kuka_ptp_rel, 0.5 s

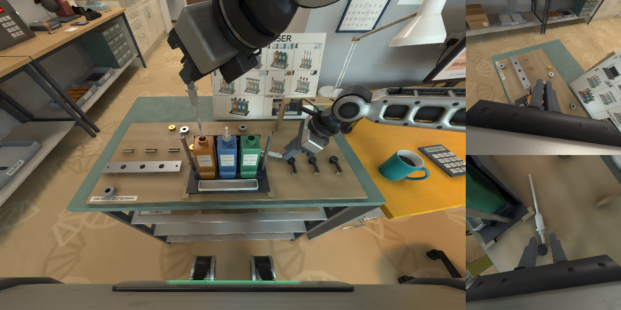R joints 95 57 -112 113 91 -52 -15, 428 -175 51, 14 34 -93, 93 -37 1, 26. L joints 146 -1 -113 106 110 -101 -41, 377 69 316, 46 62 -64, 80 -60 0, 5. Torso joints 388. Base. Head 0 52. Camera 115 0 434, 62 0 -79, 0 -100 0

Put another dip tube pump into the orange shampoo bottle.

R: PTP_REL {A1 -0.06, A2 0.04, A3 -0.03, A4 0.00, A5 -0.04, A6 0.07, A7 -0.04}
L: PTP_REL {A1 -3.60, A2 -4.45, A3 -4.47, A4 3.44, A5 -1.84, A6 6.12, A7 7.44}
L: GRIP(0.0)
